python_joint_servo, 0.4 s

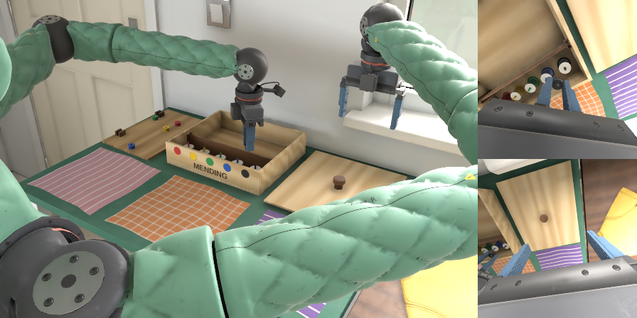R joints 107 49 -93 92 -79 99 -136, 829 -320 233, 0 0 -100, 0 -100 0, 110. L joints 102 24 -98 98 100 -85 28, 764 -41 112, 0 0 -100, -70 -71 0, 20. Torso joints 490. Base. Camera -142 -595 671, 73 47 -50, 54 -84 0
right.servo_j([1.862, 0.852, -1.632, 1.611, -1.383, 1.721, -2.375])
right.gripper.move(0.110)
left.servo_j([1.773, 0.427, -1.707, 1.708, 1.739, -1.484, 0.483])
left.gripper.move(0.020)
torso.move(0.490)
base.move(0.000, 0.000, 0.000)

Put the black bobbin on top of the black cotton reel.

right.servo_j([1.864, 0.851, -1.631, 1.612, -1.382, 1.722, -2.373])
left.servo_j([1.747, 0.391, -1.715, 1.694, 1.714, -1.460, 0.504])
left.gripper.move(0.014)
